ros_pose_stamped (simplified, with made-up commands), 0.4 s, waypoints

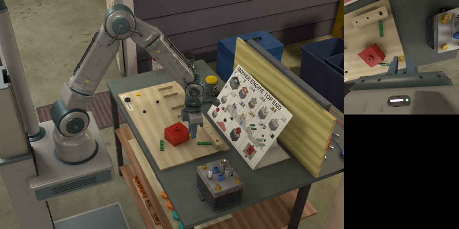R 502 -81 872, 0 0 -100, -17 -99 0, 20. Base. Camera -26 -1170 1926, 29 73 -62, 93 -38 0
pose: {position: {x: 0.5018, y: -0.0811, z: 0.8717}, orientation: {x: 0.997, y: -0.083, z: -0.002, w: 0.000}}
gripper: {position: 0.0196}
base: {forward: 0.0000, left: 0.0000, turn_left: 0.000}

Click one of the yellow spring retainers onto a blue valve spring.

pose: {position: {x: 0.5114, y: -0.1916, z: 0.8777}, orientation: {x: 0.993, y: -0.115, z: -0.001, w: 0.002}}
gripper: {position: 0.0000}
